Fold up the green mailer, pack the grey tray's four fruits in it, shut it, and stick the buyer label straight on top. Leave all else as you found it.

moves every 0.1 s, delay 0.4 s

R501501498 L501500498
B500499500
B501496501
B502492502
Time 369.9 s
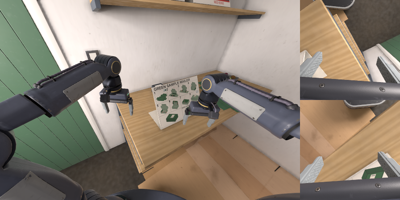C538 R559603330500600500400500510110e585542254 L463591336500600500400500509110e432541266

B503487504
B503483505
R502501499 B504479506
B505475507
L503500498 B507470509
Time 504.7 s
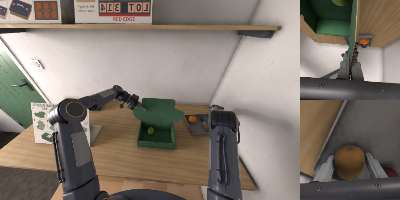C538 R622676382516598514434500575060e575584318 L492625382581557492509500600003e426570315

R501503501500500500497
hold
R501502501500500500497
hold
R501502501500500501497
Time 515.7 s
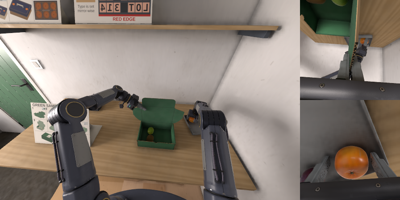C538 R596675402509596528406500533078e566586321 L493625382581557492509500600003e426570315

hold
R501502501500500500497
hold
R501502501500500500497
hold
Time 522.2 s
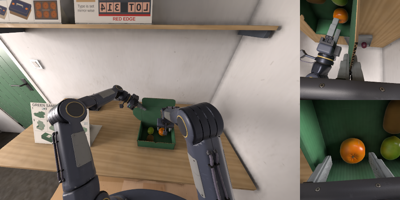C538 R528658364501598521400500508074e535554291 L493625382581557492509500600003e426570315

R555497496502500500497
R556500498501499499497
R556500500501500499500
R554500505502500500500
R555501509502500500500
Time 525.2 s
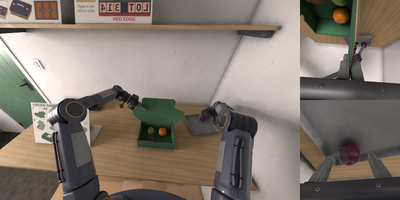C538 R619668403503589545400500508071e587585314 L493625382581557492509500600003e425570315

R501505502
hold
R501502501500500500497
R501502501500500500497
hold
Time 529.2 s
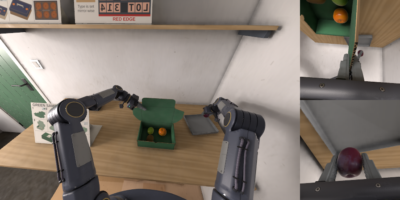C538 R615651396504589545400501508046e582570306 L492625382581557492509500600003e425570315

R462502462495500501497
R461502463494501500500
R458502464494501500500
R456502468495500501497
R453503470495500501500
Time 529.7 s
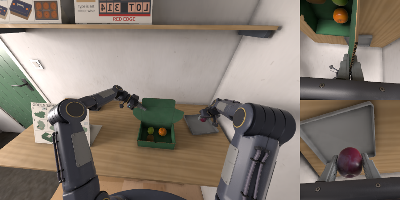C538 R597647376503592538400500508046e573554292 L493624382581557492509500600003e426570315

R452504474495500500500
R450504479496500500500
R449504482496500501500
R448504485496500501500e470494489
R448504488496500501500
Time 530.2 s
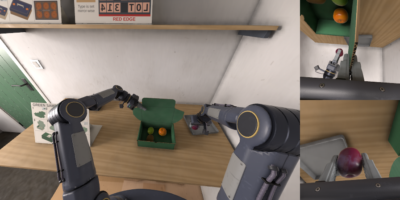C538 R573647359503595530400500508046e562546281 L493624382581557492509500600003e426570316

R446504489496500501500
R446506490497500500497
R450511492497500500497
R455519495497500501497
R465529499
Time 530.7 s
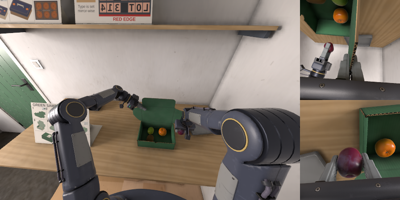C538 R546648351502597524400500509046e548544277 L493625382581557492509500600003e426570316

R475538502
R486539505500500500497
R492536505500500500497
R497529506500500501497
R500524505
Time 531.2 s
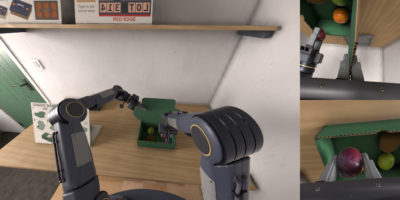C538 R526659348502598521400500509046e534548282 L493625382581557492509500600003e426570315

R502519505
R502515504500500500516
hold
R500504501
hold
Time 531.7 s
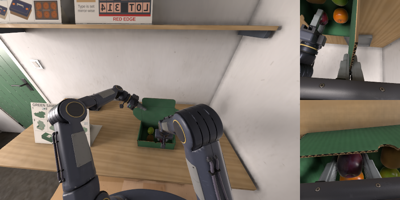C538 R523673351502598521400500509046e530555292 L493625382581557492509500600003e426570315

hold
R501502501
R501500501
R501492499
R502480497
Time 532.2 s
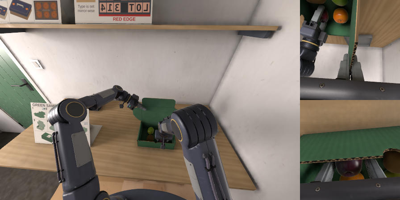C538 R523675351502598521400500509062e529556293 L493625382581557492509500600003e426570315

R505467495
R510458494
R516454495500499500500e517477464
R521455497500498500500e521480467
R522462500500492500500e526485475
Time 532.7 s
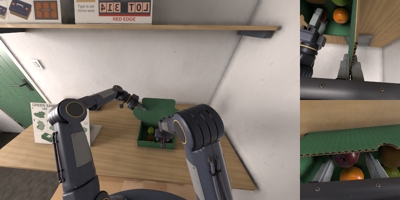C538 R524667350502598521400500509062e532552287 L493625382581557492509500600003e426570315

R521470503500485500500
R522475505501481500500
R523476505501481500500
R523477506501481500500
R523477507501481500500
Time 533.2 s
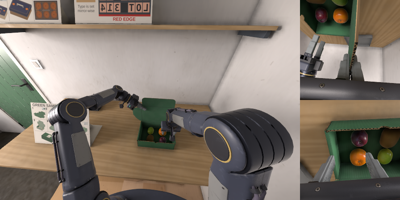C538 R532645348499598522400500498062e545543274 L493625382581557492509500600003e426570315

R522479509501481500500
R522481511501481500500
R523482514501481501500
R523483517501481501500
R524485521501481502500
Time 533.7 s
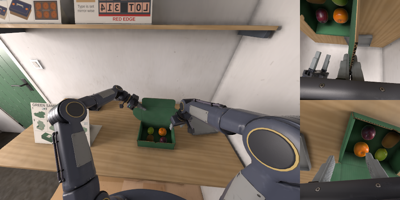C538 R543632351492597522406500465062e559541270 L492625382581557492509500600003e426570315

R523487523502481502500
R523489526502481502500
R522490529502480502500
R520492530502481502500
R518493531502481502500
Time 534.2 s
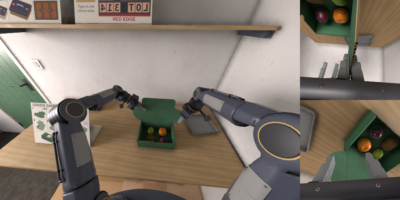C538 R555623359482596520424499436062e566544274 L492625382581557492509500600003e426570315

R511495529502481502500
R505498529502481503500
R500500527502482504500
R497502527501482504500
R494503528501481504500
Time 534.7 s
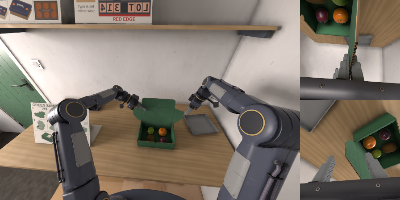C538 R563618374473595515450500413062e570552289 L493625382582557492509500600003e425570315

R493503527502482505500
R494503523502485504500
R496503517501489503500
hold
hold
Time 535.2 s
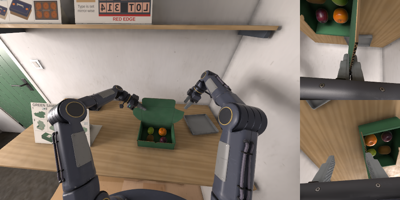C538 R561617387463593507481499402062e572567307 L493625382582557492509500600003e426570315

R501501501
hold
hold
hold
hold
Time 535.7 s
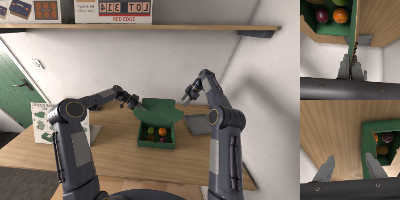C538 R560617392460592504491500400062e572575314 L493625382582557492509500600003e426570315

R502502500
hold
hold
hold
R499514500500500502500 L501502501500500500490
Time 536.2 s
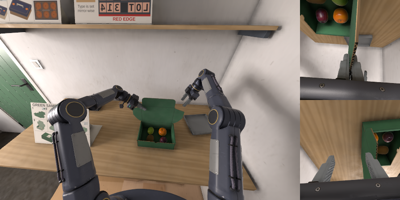C538 R560617392460591504491500400062e572575314 L493625382582557492509500600003e426570315

R496527498500500503500
R494538494500499506500e502489490
R493539489501499508500
R495531481501500511500
R495517475501500514500
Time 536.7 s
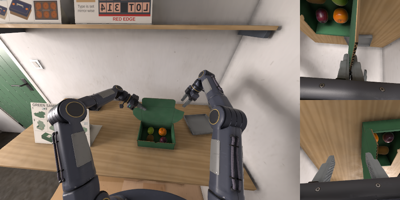C538 R559622391458591504491500400062e573574312 L493625382582557492509500600003e426570315

R491507474501500517500
R485504477502500519500
R479503484502500519500
R475502489501500519497
R474501494501500518500
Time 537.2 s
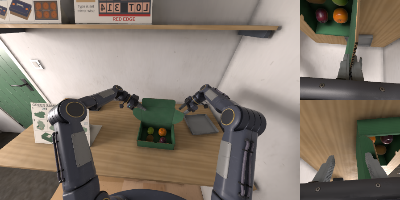C538 R555634381440580505491500400061e580568304 L492625382581557491511500599002e426570316

R474501496501500517485
R475501498501500513500
R476502499501500510486
R481501502501500506500
R486502504500500504485
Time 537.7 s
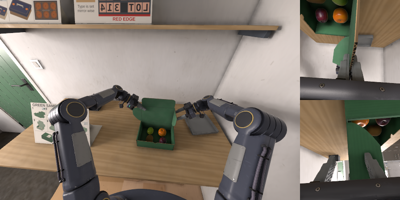C538 R543634375418556507491500400046e587568301 L492625382581557492510500599002e425570316

R489502507
R490502507500499502491
R494502508
R497502506
hold
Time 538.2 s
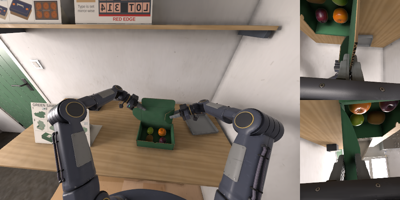C538 R534634376412547508491500400018e588571303 L492625382581557491510500599002e425570316

R501502503
hold
R501502502500501500489
hold
hold
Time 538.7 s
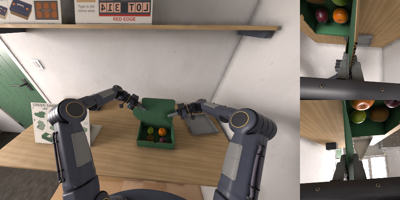C538 R532634378412546507492500400012e587572305 L492625382581557492509500600002e426570315

hold
hold
hold
hold
hold
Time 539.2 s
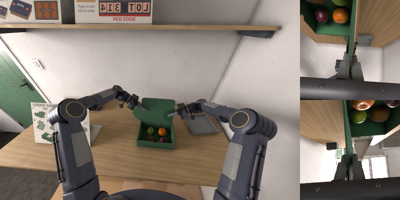C538 R532634378412546508491500400008e587572305 L492625382581557492510500600002e426570315

L501502501 B500500500
hold
hold
hold
R501502501
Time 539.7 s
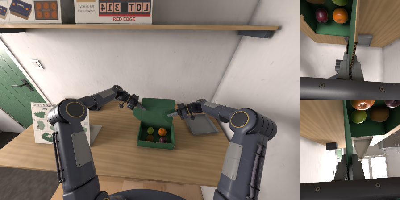C538 R532634378412546508492501400008e587572305 L492625382581557492510500600002e426570315

L501502500500500500538
hold
hold
hold
hold
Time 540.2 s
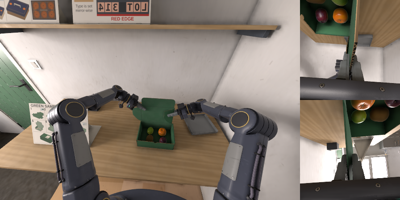C538 R532634377412546508492500400008e586572304 L492625382581557492510500600002e425570315

R501502501499500500500
R501502501
hold
L499500501500500500507
L489494502
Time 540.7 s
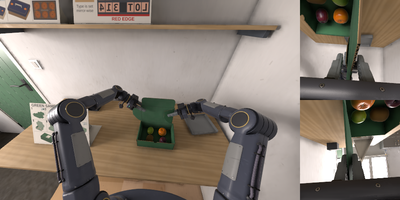C538 R532634378412546508491500400008e587572305 L492625382581557492510500600041e425570315

L476487503500500501511
L465480505501500504500
L460478509501500508503
L464486522501500511500
L471500534501500513500
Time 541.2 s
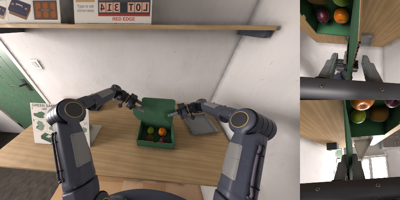C538 R532634378412546508491500400008e587572305 L487622383581558492510500600059e424569314

L484520537500500513500
L494536530500500511500
L502544513501500507500
L505543495501500504500
L504529480500500500500
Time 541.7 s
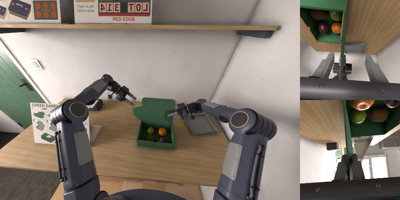C538 R533634378412546507491500400008e587572305 L471618394570571493510500600062e428575320

L504516474500500498500
L508508471499500495500
L516505473499500492500
L521503480499500489500
L525502486499501486496
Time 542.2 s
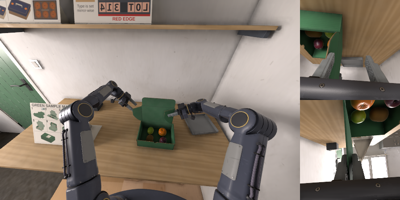C538 R532634377412546507493500400008e587572305 L471634391566575494510500600061e426574319

L526502490498501485500
L526502492498500486483
L525501493499500488500
L524501495499500491470
L520501499499500495500
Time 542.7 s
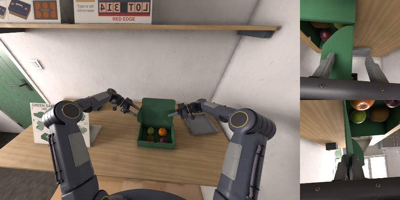C538 R533634378412546507493500400008e587572305 L481634381580560492510500599061e420573315

L516502502499500497481
L513502504
L512502504500500499490
L510502505
L508502504500501500494
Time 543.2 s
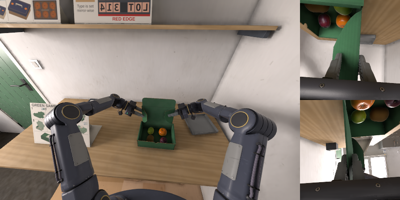C538 R533634377412546506493500400008e587572305 L490634379587548492509500600020e419576316

L505502503500501500495
hold
hold
hold
hold
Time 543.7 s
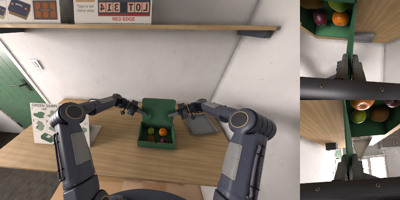C538 R533634377412546507493500400008e587572305 L493634381588547491510500599007e420577319

hold
hold
R498502502500501500540
R498502502500501500540
R498502502500501500540
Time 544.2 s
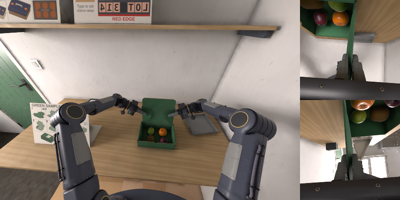C538 R533634378412546507493500400008e587572305 L493634381588547491510500599007e420577319

R498502502500501500540
R498502502500501500540
R500502501500501499540
R502501501500501500540
R501501501500501500540
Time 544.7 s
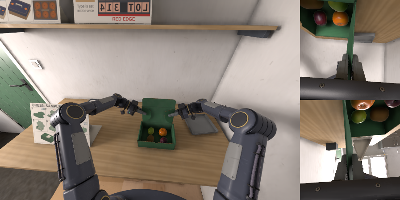C538 R533634378412546507492500400021e587572305 L493634381588547491510500599007e420577319

R501502501500500500540
R501502501500500500540
R501502501500500500527
R501502501
hold
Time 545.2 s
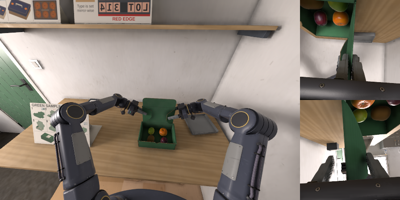C538 R532634378412547508491500400078e587572305 L494634381588547491510500599007e421577319

hold
R503501501
R510496498500499500500
R521489494
R534481490
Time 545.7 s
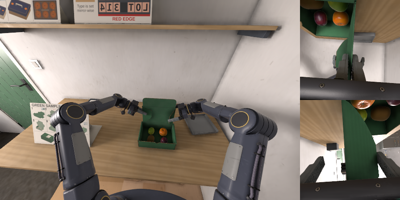C538 R532634378412547508491500400105e587572305 L494634381588547491510500599007e421577319

R542474491500500500492
R539465502503500497500
R529460517505500494484
R518456528507500492500
R510459533508501491478
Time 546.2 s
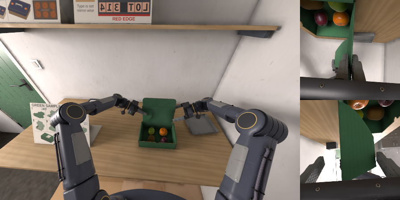C538 R544626374412547507492500400105e591569299 L494634381588547491510500599007e420577319

R499464536510502490500
R488472535511502489495
R473483530512502488500
R461491523511503488500
R452498513508503489500
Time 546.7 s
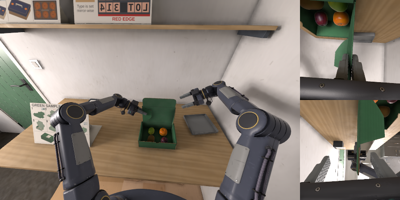C538 R552605387420558515492514401081e587568302 L493634381588547491510500599007e420577319

R449501504505503490500e466477489
R453503494503504490500e467476484
R459505485501504489500e470476480
R474508477498504488500
R486511473495504487500
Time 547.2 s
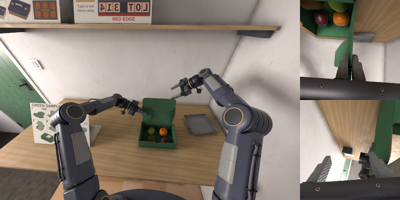C538 R532600396434569528493531405076e573562302 L494634381588547491510500599007e420577319

R494514475492505485500
R498517480490505484500
R499521484489504483500
R499525486488504483500
R500531489488503483500
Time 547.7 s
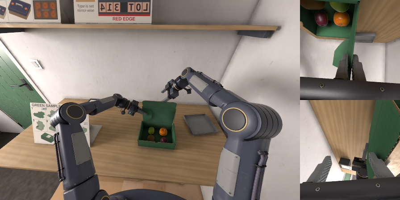C538 R519603385453583529493529405075e562552292 L494634381588547491511499599008e421577319

R501534493488503484500
R502530498491502487500
R503523500494502491500
R503514501497501495500
hold
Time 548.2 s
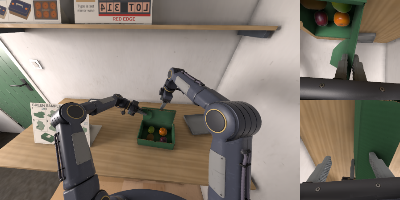C538 R519612378481597513493512401076e550554295 L494635381588547491511499599009e421577319

hold
L502500502499499501540
L502500502499499501540
L501501502499498500540
L501501501499498500540
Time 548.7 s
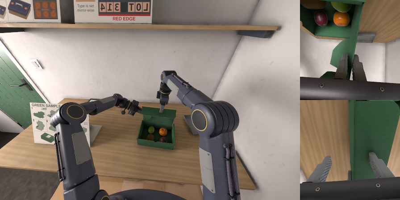C538 R519617378490599507492507401075e546557299 L494634381588547491511499599009e421577319

L501502501499499500540
L502502501500500500540
L501502501500500500540
L501502501500500500540
L501502501500500500535
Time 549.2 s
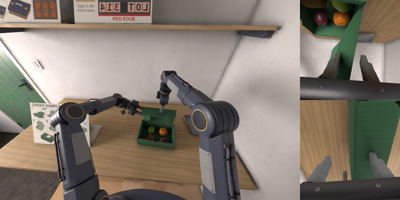C538 R519617378490599507492507401076e546557299 L494634381588547491510500600049e421577318

hold
R502506502
hold
hold
L495498500
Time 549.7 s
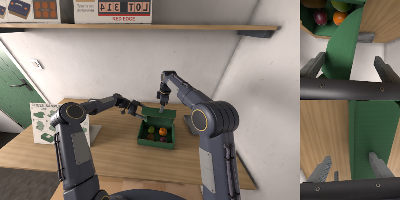C538 R519617378490599507492507401076e546557298 L494634381588547491510500600105e421577318

L485493498
L472486497e490488486
L463482496500500500489
L463489505500499504500
L474505519500499509476
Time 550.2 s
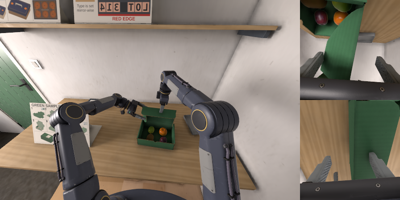C538 R519617378490599507492506401076e546557299 L491633381588547491510500600105e419576317

L489521533500498513500
L501531540501498515489
R502507500500500500500 L510537539501498515500
R501508496499501499500 L518540536500499515503
R501510492497502497500 L526542525498501512500
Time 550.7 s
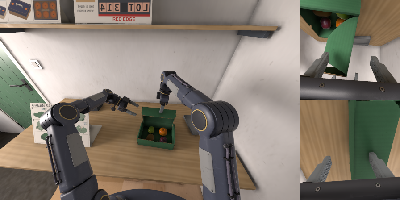C538 R519617378490599507492507401076e546557299 L476631386583556493508500600081e419576317

R501512488496502496500 L533541513496503507507
R501513486495503496500 L538542504495504505500
R501514486495503496500 L540540500495505504511
R501514486495502496500 L538535497496504503500
R500514486495502498500 L533530495496503502505
